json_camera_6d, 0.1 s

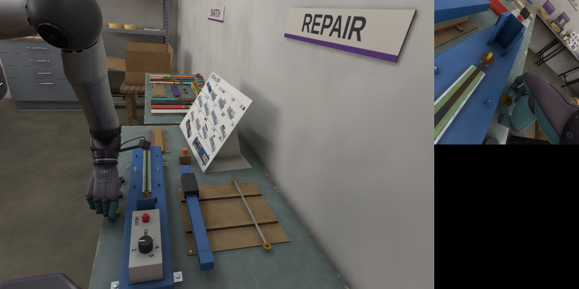R -278 191 700, -9 89 45, 23 46 -86, 10, tips 18 29 106, 18 64 108, 7 45 62, -10 42 56, -22 42 51. Base. Camera 511, 8 -89 -45
{"arm": {"position": [-0.278, 0.191, 0.700], "rotation": [0.969, -0.028, 0.247, 0.232, 0.458, -0.858], "gripper": 0.010, "thumb": [0.018, 0.029, 0.106], "index": [0.018, 0.064, 0.108], "middle": [0.007, 0.045, 0.062], "ring": [-0.010, 0.042, 0.056], "little": [-0.022, 0.042, 0.051]}, "base": [0.000, 0.000, 0.000]}

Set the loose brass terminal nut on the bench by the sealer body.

{"arm": {"position": [-0.278, 0.192, 0.701], "rotation": [0.969, -0.028, 0.246, 0.231, 0.458, -0.858], "gripper": 0.008, "thumb": [0.019, 0.029, 0.106], "index": [0.018, 0.063, 0.108], "middle": [0.007, 0.045, 0.062], "ring": [-0.011, 0.042, 0.057], "little": [-0.021, 0.042, 0.051]}, "base": [0.000, 0.000, 0.000]}
